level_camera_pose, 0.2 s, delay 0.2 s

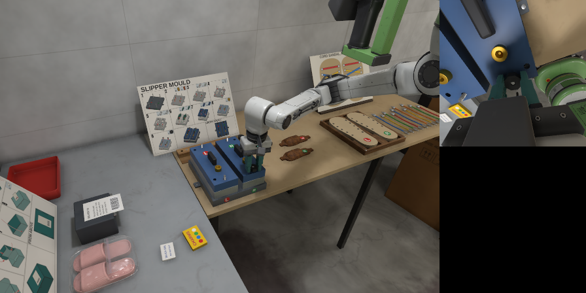R 125 636 764, 0 100 0, 97 0 24, 29. Base. Camera 717, 1 58 81, 100 -1 0
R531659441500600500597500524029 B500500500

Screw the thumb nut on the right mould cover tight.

R531659441500600500598500481044
